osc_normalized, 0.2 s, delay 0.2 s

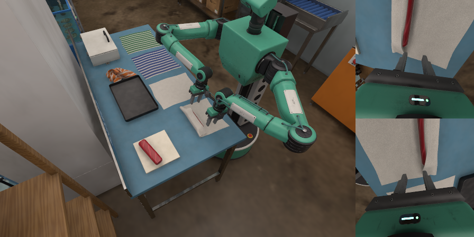R 439 45 61, 21 0 -98, 98 1 21, 43. L 442 233 60, 21 0 -98, -98 0 -21, 41. Base. Camera 909 715 967, -27 -53 -80, -88 47 -1

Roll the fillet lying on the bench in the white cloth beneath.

[-0.084, 0.005, 0.004, 0.004, 0.104, 0.000, 0.22, -0.080, 0.011, -0.003, 0.000, 0.099, -0.014, 0.21, 0.000, 0.000, 0.000]
